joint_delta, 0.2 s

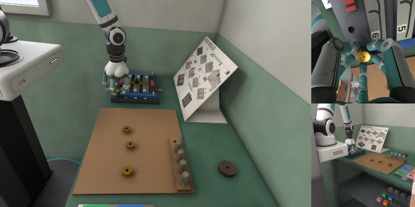R joints -33 25 130 1 25 93, 390 215 56, -1 0 -100, 48 -88 -1, 37, tips 0 -27 146, 25 -9 147, 16 21 147, -15 22 146, -25 -8 147. Torso joints 707. Base. Camera 601 -517 502, -3 83 -56, 99 9 8

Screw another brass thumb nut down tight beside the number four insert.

R500496499499506476501t500500500i500500500m500501500r499500500l500500500 B500500500
